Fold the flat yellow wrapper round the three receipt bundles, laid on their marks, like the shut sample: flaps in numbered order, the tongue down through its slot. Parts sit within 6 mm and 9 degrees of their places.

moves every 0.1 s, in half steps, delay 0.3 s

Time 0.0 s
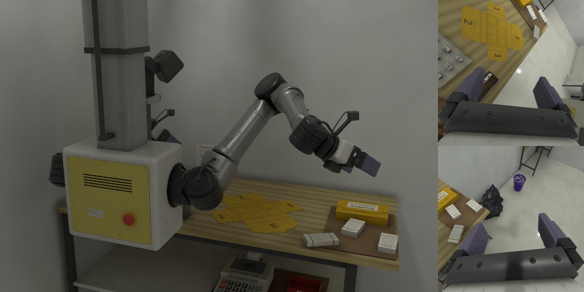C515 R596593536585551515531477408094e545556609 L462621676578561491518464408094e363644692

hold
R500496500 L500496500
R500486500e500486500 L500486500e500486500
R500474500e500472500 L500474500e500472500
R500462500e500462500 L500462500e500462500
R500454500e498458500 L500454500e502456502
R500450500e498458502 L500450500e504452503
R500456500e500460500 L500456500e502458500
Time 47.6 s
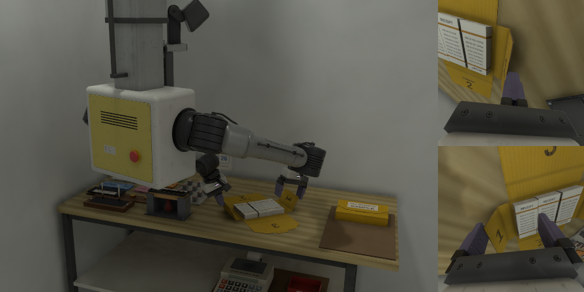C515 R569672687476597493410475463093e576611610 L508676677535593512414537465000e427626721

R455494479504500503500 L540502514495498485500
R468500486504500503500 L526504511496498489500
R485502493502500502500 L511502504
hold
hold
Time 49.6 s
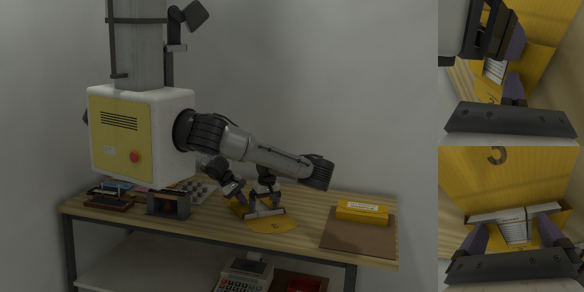C515 R547683678495599515406501465092e578618596 L528680685559580505427556460000e427631717

L489462565493438527500
L491472576488424530500
L492484582482420529500
L496494585479420526500
L496500583475420524500
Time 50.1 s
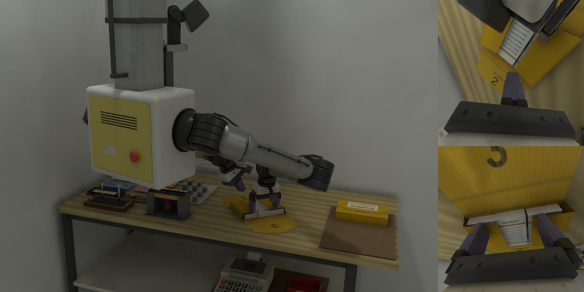C515 R547683677495599515406501465093e578618596 L525669699539590521442542430000e431625720

L499510579472420519500
L500520575471422515500
L501530567469426510500
L503536560473434505500
L503546547483460503500
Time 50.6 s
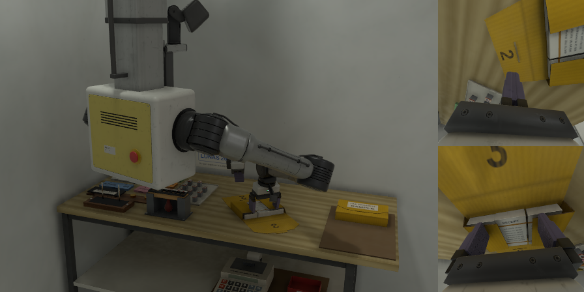C515 R547683677495599515406501465092e578618596 L524670721505599512504512401000e440624716

L503552537496486501500
L504548523
L502538511
L501522504
L502506502500500498500
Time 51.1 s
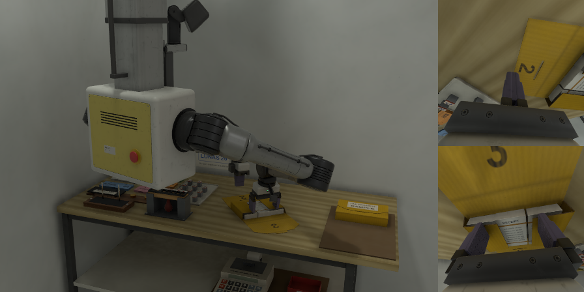C515 R547683677495599515406501465092e578618596 L525682733500600499536499407000e447625711

hold
L500500500
hold
hold
R506502501 L500510498
R512502502 L498520498500502500500
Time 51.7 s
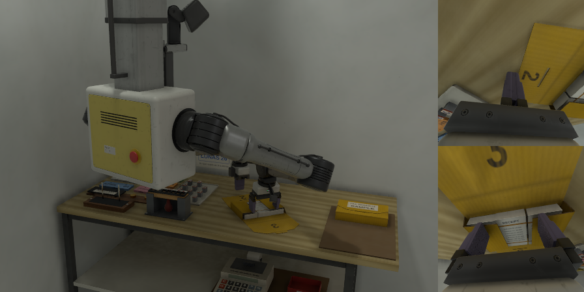C515 R547683677495599515406501465092e578618596 L525685734501600500536499407000e448625711

R516500503 L498524498
R514502503 L500522498
R507506503 L502518498
R502510500 L500514498
R500514500 L504506491
R498516500 L505502485
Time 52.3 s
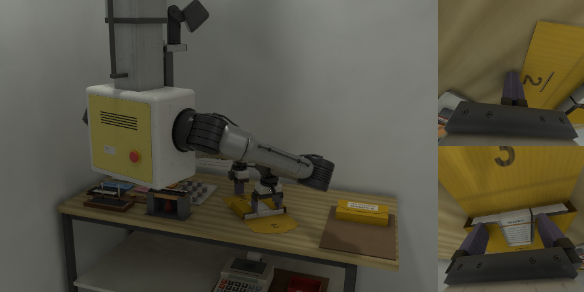C515 R550683678495599515406501465093e578618596 L525690733500600499535499406000e449627709

R496516497 L505500485
L502498492498500500500
L502494492496500499500
L502488490492500498500
L504480489490502498500
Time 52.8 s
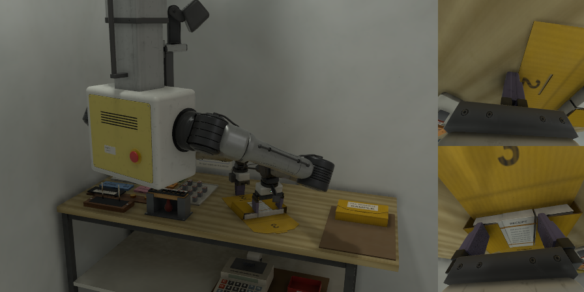C515 R550684678497599516406503465092e578618596 L526691732500600500535500406000e449627708

L505472487491502496500
L508464481487500493500
L509462475483500493500
L512464470479500492500
L512470470481502494500
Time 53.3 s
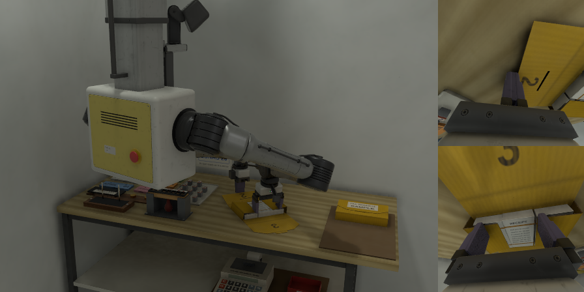C515 R550684678497599515406503465092e578618596 L526686731502600494535494407000e447626710

L501486496492502498500
L488504528504500501500
L484510540510500502500
L486508532509500504500
L493504515
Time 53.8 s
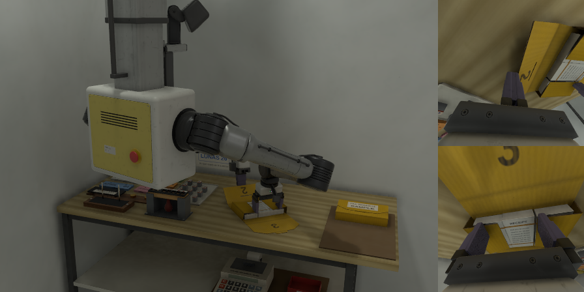C515 R550684678497599516406503465092e578618596 L527679730506598483534483408000e446624712

hold
hold
hold
hold
hold
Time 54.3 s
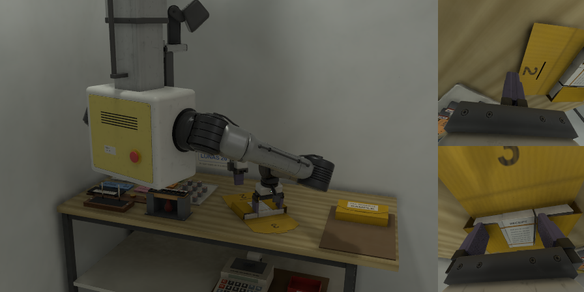C515 R550684678497599516406503465092e578618596 L525680735504599488535488407000e447623713

hold
L496502497
hold
L496502499
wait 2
R493508497 L498500500500500500522
R491504496 L498506500
R491502496 L497530504502498500500
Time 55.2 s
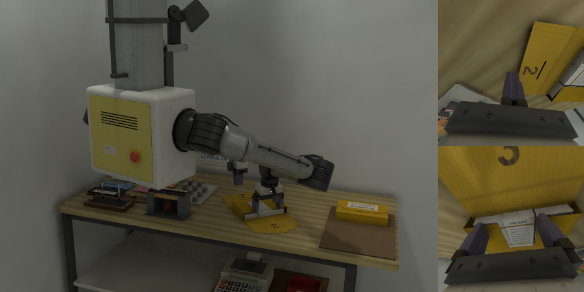C515 R550684678497599516406503465092e578618596 L524680735504599488535488407000e446623713

R491504496 L497554506504498501500
R493510497 L500548502508500502500
R494514497 L503530496508500502500
R494514497 L502514490502500500500
R494514497 L503504486496500499500
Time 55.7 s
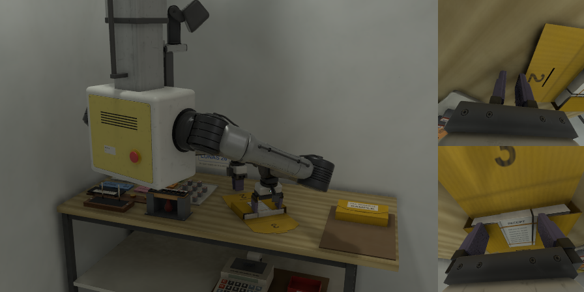C515 R549684678496599516406502465092e578618596 L524689736503600492535492407022e448625710

L502490490487500495500
L501476494479500492500
L506454481477500491500
L511434465477500491500e486498511
L519432447474500489500
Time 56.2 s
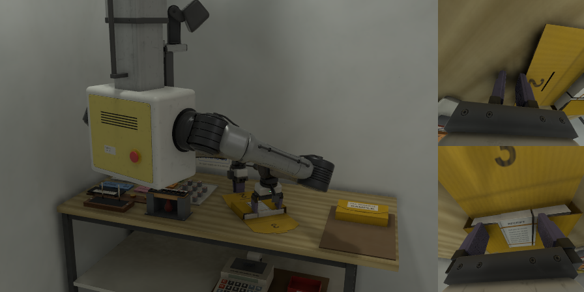C515 R549684678497599516406503465092e578618596 L525687734507598482535481408021e448626710

L526442430470500488500
L531460416469500490500
L532476410469500490500
L530490410473500491500
L529500416477500491500
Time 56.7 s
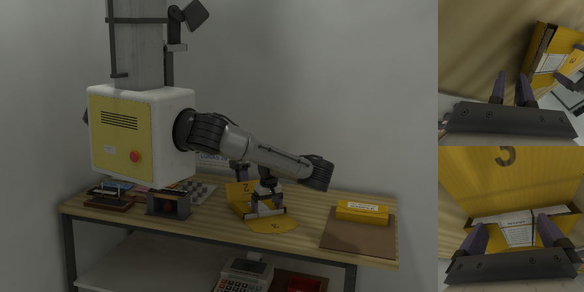C515 R549684678497599516406503465092e578618596 L530672720515591461532458415022e446627711

L524510427487502495500
L519520447
L497530506498500500500
L474540560
L470552572
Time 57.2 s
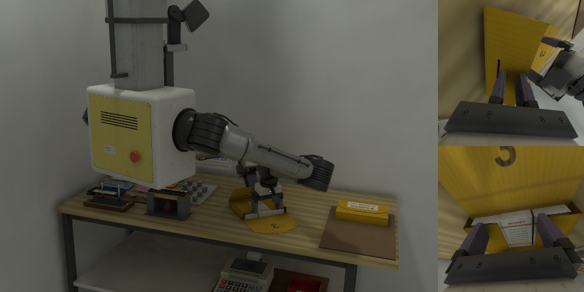C515 R549684678497599516406503465092e578618596 L538673700520582447529443423022e449632704

L481554545
L494528509
L503498484502500500500
L508492467
L512498458
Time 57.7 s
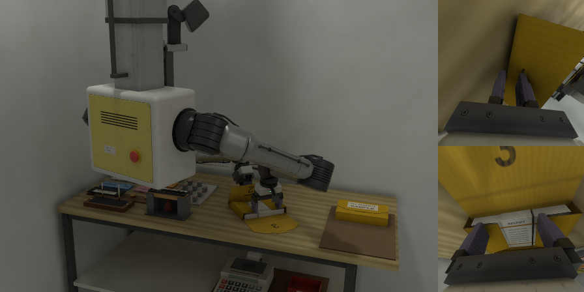C515 R549684678497599516406503465092e578618596 L534683711521581446529442424022e450631704

L515506454
L512514458e508516479
L508520469e508516479
L507530473
L507532475
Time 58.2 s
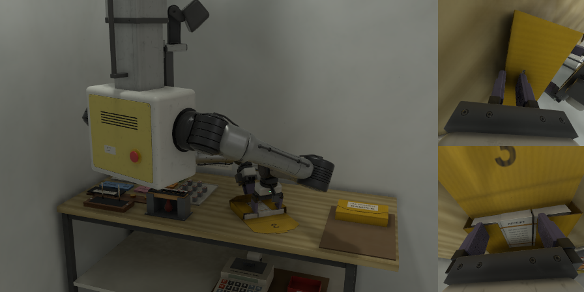C515 R549684678497599515406503465092e578618596 L537681703520582447529443423022e450634702

hold
hold
R492514498501498506500 L500514488498500498529
L496502499
L495500503
L495502505498500500500
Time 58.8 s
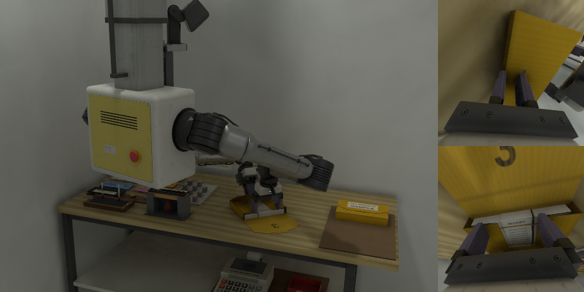C515 R549684678497599515406503465092e578618596 L537681703520583447530444423021e450634702

R494514497 L497502504
L498502502
hold
L498504500
L499508496
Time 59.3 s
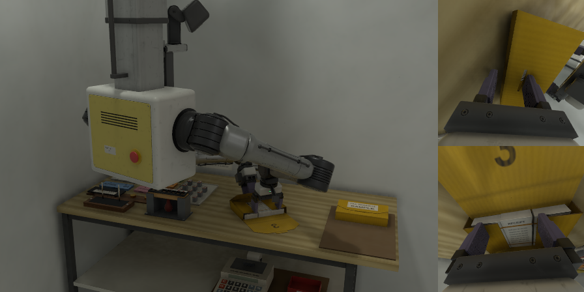C515 R550684678497599516406502465092e578618596 L536682704520582446529443423050e450634702

L502514492
L503514486
L506508481
L506504481
L503502486
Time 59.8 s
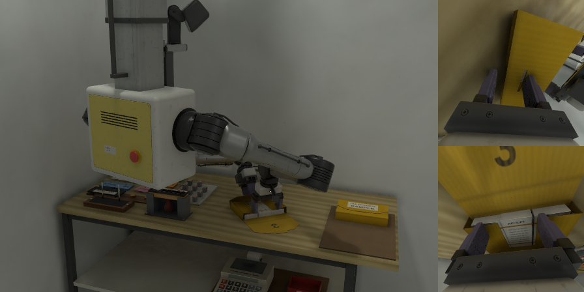C515 R550684678497599516406502465092e578618596 L537683703520582446529443423050e451634701

L500502492
hold
hold
hold
L498502500500500500472
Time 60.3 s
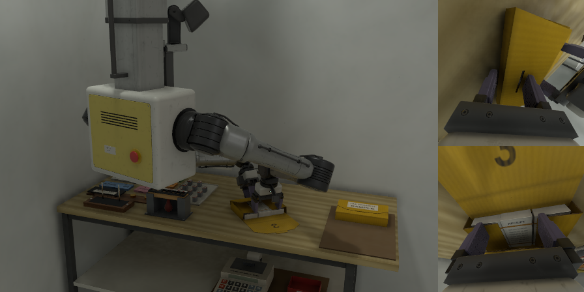C515 R550684678497599516406502465092e578618596 L538684700520582446529443423050e451635700

hold
hold
hold
hold
hold
hold
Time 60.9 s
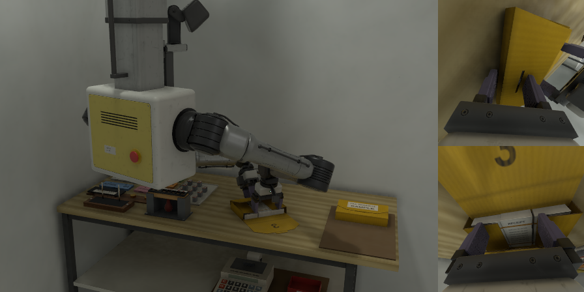C515 R550684678497599516406502465092e578618596 L538684700520582446529443424042e451635700

hold
L502498492
R492514498
L502500492498500500493
hold
L502504490498500500504
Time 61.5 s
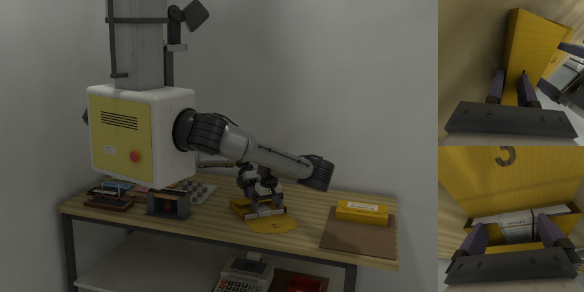C515 R550684678497599516406502465092e578618596 L537684701520583447530444423028e451635701

L502506490
L504508491
hold
hold
hold
hold
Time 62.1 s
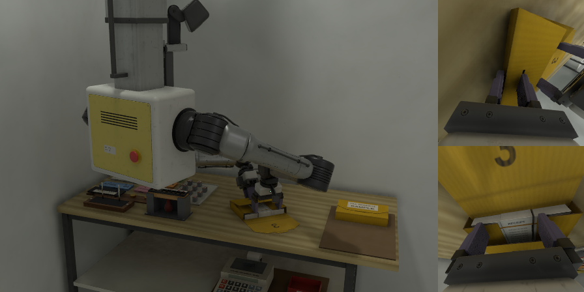C515 R550684678497599515406503465093e578618596 L537685701520583447530444423028e451635700

hold
L502500492
L502494492
L502490492
L502490490
L504494489
L504498489
hold
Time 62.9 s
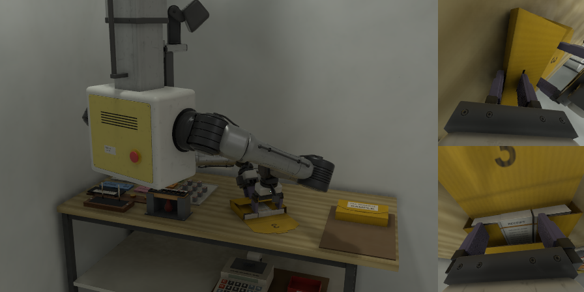C515 R550684678497599515406502465093e578618596 L537683701520583448530444423028e450635701

hold
L504502491
L502506490
L502508490
L502508492
hold
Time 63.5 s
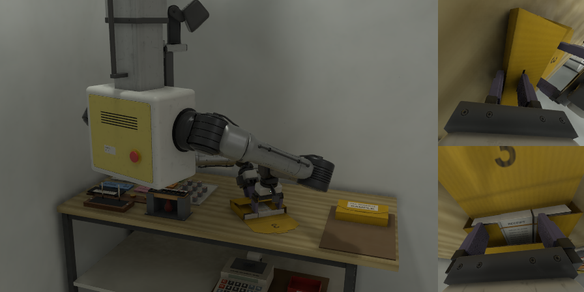C515 R550684678497599515406502465092e578618596 L537684701520583448530444423028e451635701

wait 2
L502502492498502498514
L501498494
L501494494
L502492492
hold
L499498496498500500500
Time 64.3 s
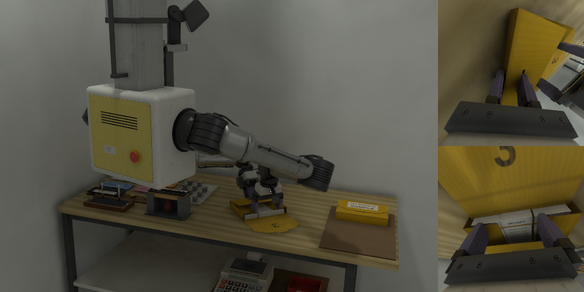C515 R550684678497599516406502465092e578618596 L537684701520583447530444423028e450635701

L495500495
L489502494
L483502491
L482502490
hold
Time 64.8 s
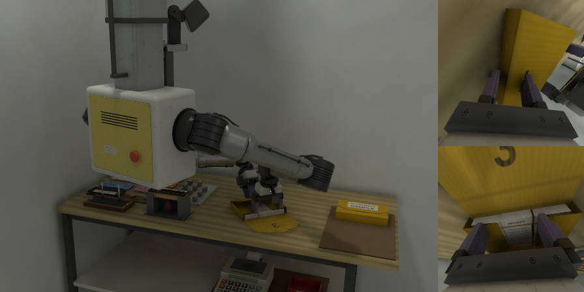C515 R550684678497599516406502465092e578618596 L537683700521582447529443423041e449636701

hold
hold
L497502495
L501502494
L504500491
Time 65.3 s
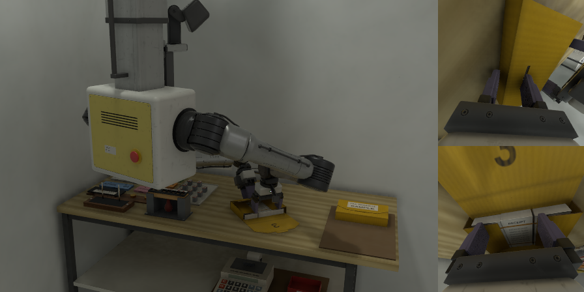C515 R549684678496599516407502464092e578618596 L535683699521582447530443424041e447637702

L504500489
L502500490
L497500493
L491502494
L485502493
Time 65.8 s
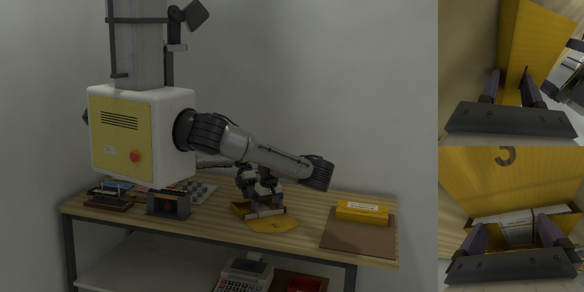C515 R549684678497599516407502464092e578618596 L536683698521582447529443423041e448637701

L483504495
L487504502
L493504507
L495504507
hold
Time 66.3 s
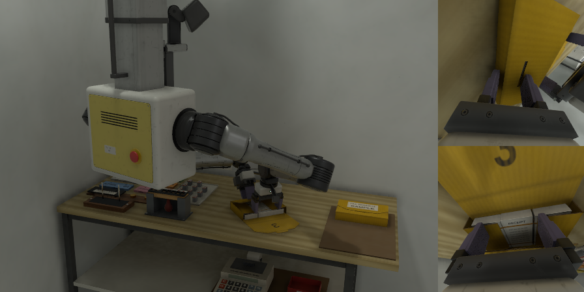C515 R549684678497599516407502464092e578618596 L534683697521582447529443423042e445638702

L498502502
hold
hold
L498500500500500500480
hold
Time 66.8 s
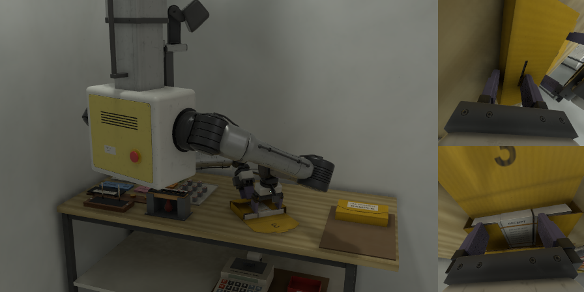C515 R549684678497599516407502464092e578618596 L534683698521582446529443424042e445638702

L498502500
hold
hold
hold
hold
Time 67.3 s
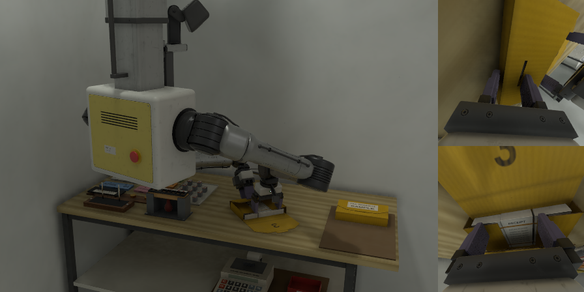C515 R549684678497599516407502464092e578618596 L533684699521582447530443424028e445638702

hold
hold
hold
hold
hold
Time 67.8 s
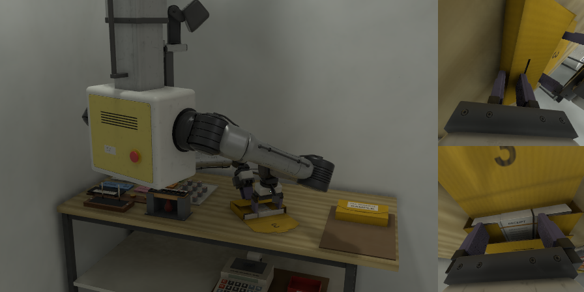C515 R549684678497599516407502464092e578618596 L533683699521582447530443424023e445638702

hold
L498504498
L498506498
L498510498
L498514498
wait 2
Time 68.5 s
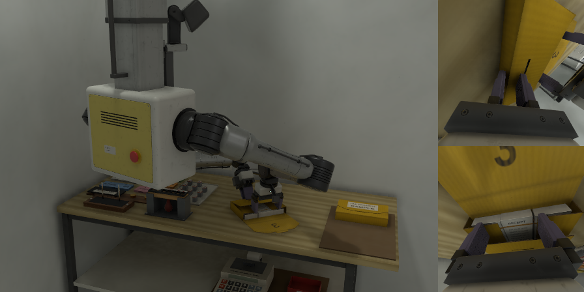C515 R549684678497599516407502464092e578618596 L533683699521582446529443424023e445638702

hold
R500484490500500502460
R506456479500496500460
R514448460500478500460
R515462444496456499500e525458454
R517478434493436497460
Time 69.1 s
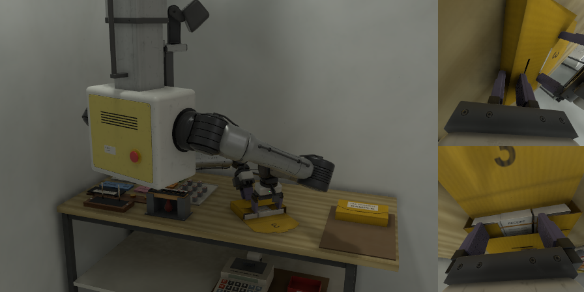C515 R550681677497599516407503464093e579616594 L534684699521582446529442424023e445638702

R517490434493422495460
R517498434493416495460
R517504434493414493460
R519510434496414491460
R519514436496414491461
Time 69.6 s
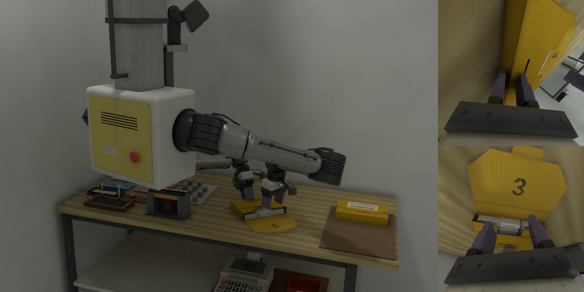C515 R554674661494599509439503421053e585607581 L534684699521582446529442424023e445638702

R517518442498416491500e505480464
R517524446499424494500
R515528452499446494500
R510532459499468496500
R506534471500484498500
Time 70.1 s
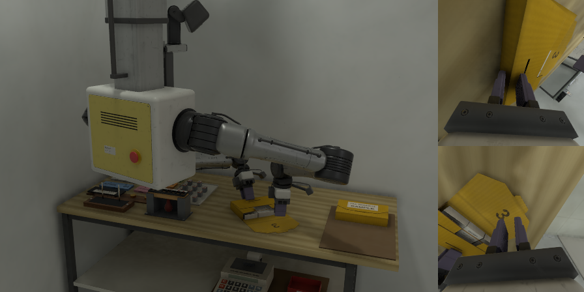C515 R560677645498600502514502401008e586602570 L534684698521582446529442424023e445638702

R505532483
R502522492
hold
hold
hold
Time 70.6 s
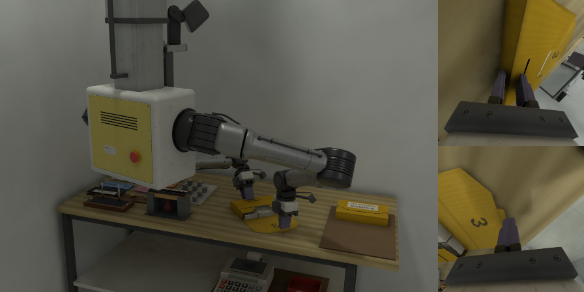C515 R562685636500600501536501407000e585604566 L534684698521582446529442424023e445638702

hold
R503514496490498498500
R505528493482496497500
R503526494
R500518498
R497510507498500498500
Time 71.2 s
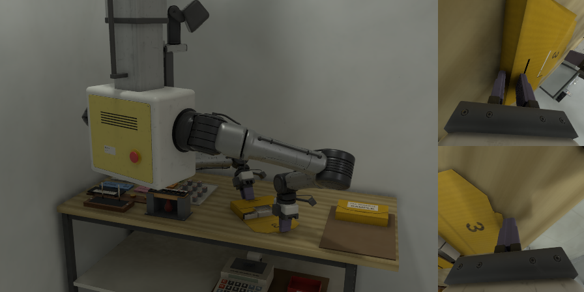C515 R563689636502600495537495407000e585605569 L534684698521582446529442424023e445638702

R493502515
R493500515 L496510499
R497498507502500502500
R495494507506500503500
R494490509509500504500
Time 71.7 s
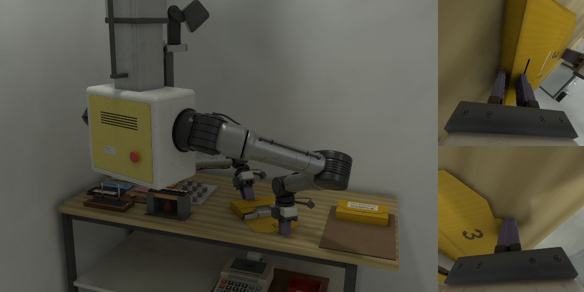C515 R563691637503600492537492407000e585607572 L534684698521582446529442424023e445638702

R494490511511500504500
R493492515509500504500
R493494517507500503500
hold
R498496500507500503500
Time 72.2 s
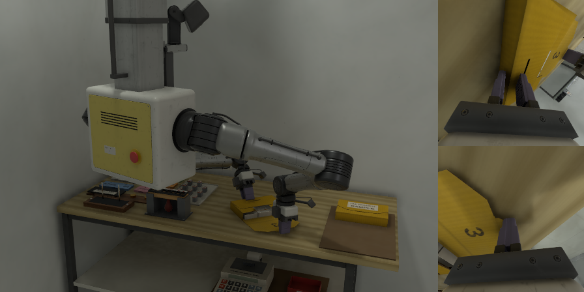C515 R562689638501600497537497407000e585606570 L534684699521582446529442424023e445638702

R503496486509500504500
R503498482
hold
hold
hold
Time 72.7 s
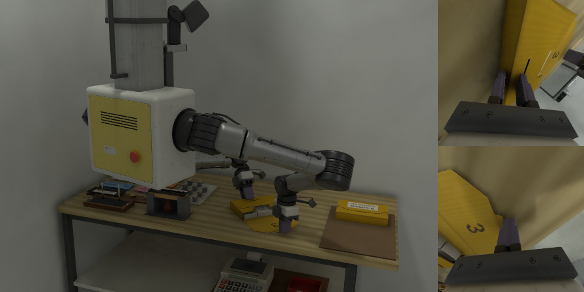C515 R563688637499600503537503407000e585605566 L533684699521582446529442424023e445638702

hold
hold
hold
R501500496
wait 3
R499504496493500497500
R501506494485498493500
R501506496481498492500
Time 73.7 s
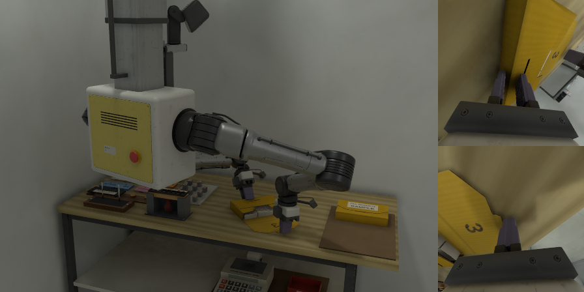C515 R563688636498600503537503407000e585605565 L533684699521582446529442424023e445638702

R499506496479500492500
R498508498477500491500
R498508502476500489500
R497504507483500493500
R494500511
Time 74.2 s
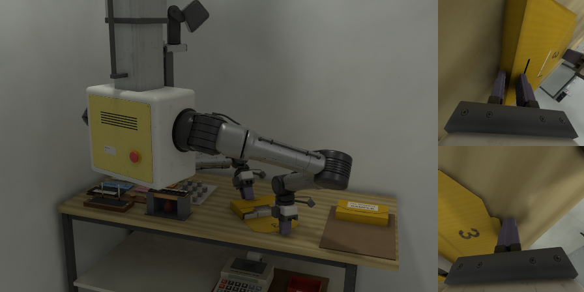C515 R563690636506599485537484408000e585607574 L533684699521582446529442424023e445638702

R495500507498500500500
R497496504498500500500
R497494504498500500500
R497494507
R494496509
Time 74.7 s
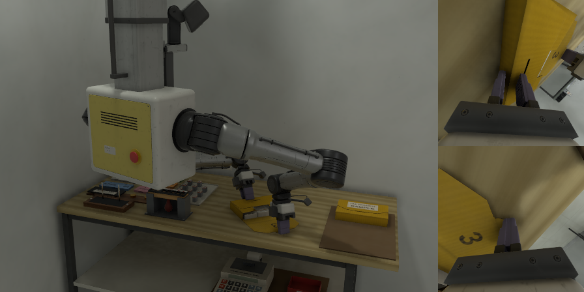C515 R562690638509597476536474410000e584608580 L533684699521582446529442424023e445638702

R493496513500500500500
R493498515496500499500
R491498517494500497500
hold
hold
